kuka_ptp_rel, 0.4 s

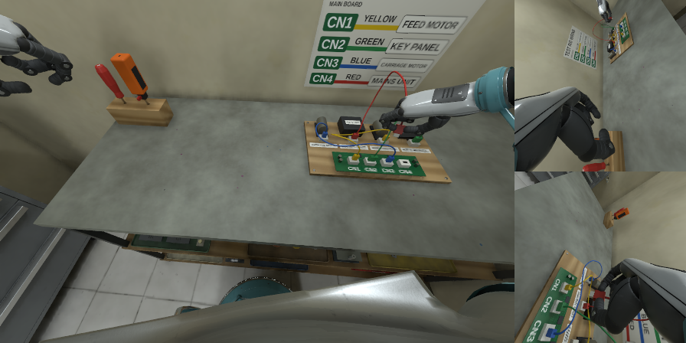R joints 43 110 -33 127 109 -38 -39, 440 -384 964, 29 -20 -94, 58 81 0, 4, tips 14 33 106, 19 60 109, 6 45 63. L joints 91 64 -39 112 94 -88 -24, 503 288 1091, 34 16 -93, -43 90 0, 14, tips 17 -26 106, 18 -67 108, 6 -44 74. Torso joints 208. Base. Camera 182 -11 1249, 56 -8 -83, -15 -99 0

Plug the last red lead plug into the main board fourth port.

R: PTP_REL {A1 20.57, A2 6.37, A3 -30.11, A4 1.04, A5 12.13, A6 9.30, A7 -38.92}
R: GRIP(0.0)
R: SET_thumb({thumb_x 0.4, thumb_y -5.1, thumb_z 2.1})
R: SET_index({index_x 0.1, index_y 4.9, index_z 2.9})
L: PTP_REL {A1 0.02, A2 -0.05, A3 -0.03, A4 -0.03, A5 -0.04, A6 -0.02, A7 0.01}
L: GRIP(14.5)
